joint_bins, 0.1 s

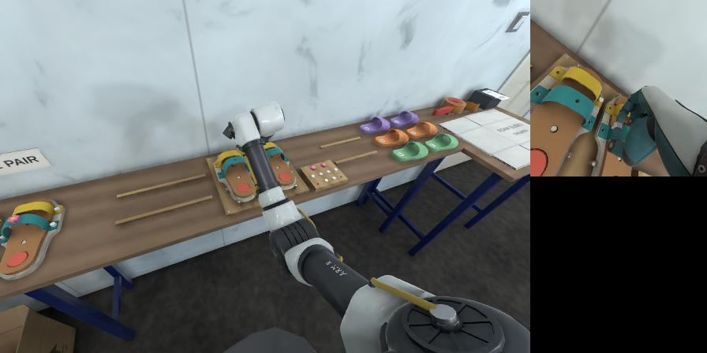R joints 46 9 82 -3 -87 5, 637 -335 96, -2 -11 -99, 98 -20 0, 3, tips 18 32 106, 19 55 108, 7 44 68, -10 42 60, -22 40 54. Torso joints 272. Base. Head -30 40. Camera 113 -45 583, 60 -38 -71, -49 -87 5

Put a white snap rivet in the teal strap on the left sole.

125 126 125 126 134 129 3 128 128 128 128 128 128 128 128 128 128 128 128 128 128 128 128 128 128 128 128 128
